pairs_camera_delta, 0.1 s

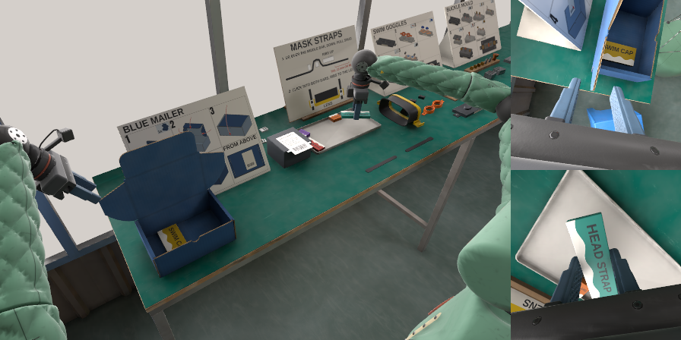R 394 -222 1354, 4 77 64, -10 64 -76, 36. L -390 53 821, 47 46 75, 54 53 -66, 40. Base. Camera 782, -4 -76 -64

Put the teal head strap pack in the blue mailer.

R: position x=-37 y=+4 z=-43 rotation rx=-0.4 ry=-7.0 rz=-6.0 grip=-10 | L: position x=-1 y=+1 z=+0 rotation rx=+0.0 ry=+0.0 rz=+0.0 | base forward=+0 left=+0 turn_left=+0.0
